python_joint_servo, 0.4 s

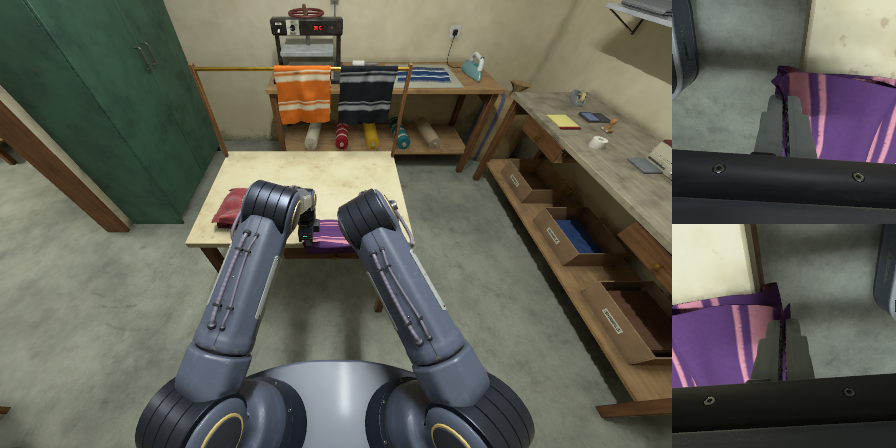R joints -32 80 -48 69 38 48 -100, 595 -101 835, 5 0 -100, -100 0 -5, 3. L joints -22 75 -30 63 12 48 -86, 605 102 836, 1 0 -100, 100 0 1, 3. Torso joints 590. Base. Head 0 50. Camera 51 0 1599, 64 0 -77, 0 -100 0
right.servo_j([-0.553, 1.393, -0.841, 1.198, 0.662, 0.837, -1.750])
right.gripper.move(0.003)
left.servo_j([-0.382, 1.311, -0.524, 1.102, 0.212, 0.842, -1.501])
left.gripper.move(0.003)
torso.move(0.590)
base.move(0.000, 0.000, 0.000)
head.move(0.000, 0.872)

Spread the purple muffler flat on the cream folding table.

right.servo_j([-0.571, 1.379, -0.781, 1.347, 0.707, 0.629, -1.817])
right.gripper.move(0.006)
left.servo_j([-0.430, 1.264, -0.515, 1.333, 0.215, 0.571, -1.509])
left.gripper.move(0.005)
head.move(0.002, 0.871)
